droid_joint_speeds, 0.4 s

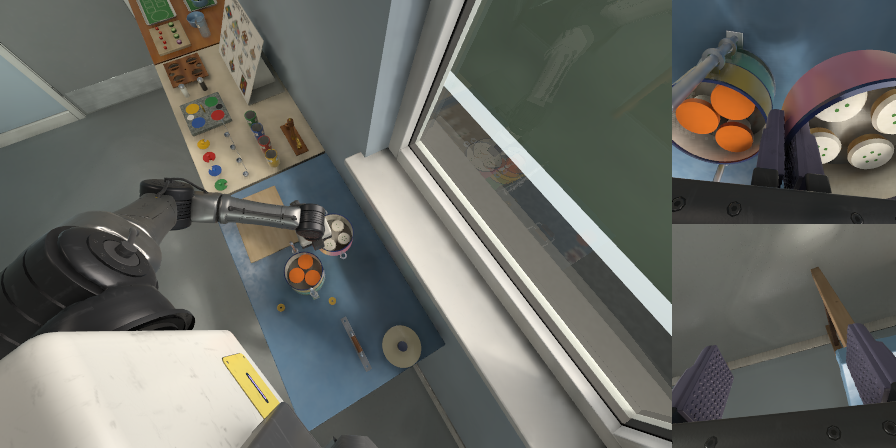R joints -36 29 -95 92 -41 -72 135, -288 -111 166, 0 0 -100, 42 91 0, 94. L joints 9 45 -51 103 35 -74 -64, 332 276 177, 1 1 -100, 94 -35 0, 5. Torso joints 679. Base. Head 46 69. Camera 198 40 1002, 25 26 -93, 72 -69 0

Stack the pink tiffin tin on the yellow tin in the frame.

[0.00, 0.00, 0.00, 0.00, 0.00, 0.00, 0.00, 0.00, -0.27, 0.22, -0.01, 0.79, -0.18, -0.32, 0.50, 1.00, 0.000, 0.000, 0.000, 0.000, 0.00, 0.00]
